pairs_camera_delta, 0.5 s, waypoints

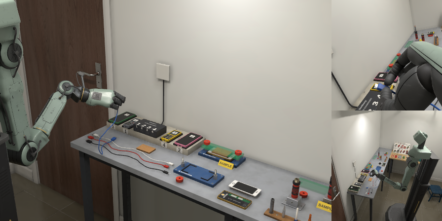R -212 -38 1925, 54 29 79, 82 2 -57, 0, tips 22 41 129, 25 67 131, 8 54 76, -14 52 67. Base. Camera 1728, 0 -92 -38

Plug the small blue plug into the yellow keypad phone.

position x=+98 y=+100 z=+12 rotation rx=+0.0 ry=+4.1 rz=+7.1 grip=-1 thumb thumb_x=+2 thumb_y=+12 thumb_z=-6 index index_x=+2 index_y=-10 index_z=-6 middle middle_x=+0 middle_y=-1 middle_z=+0 ring ring_x=+0 ring_y=+0 ring_z=+0 | base forward=+0 left=+0 turn_left=+0.0
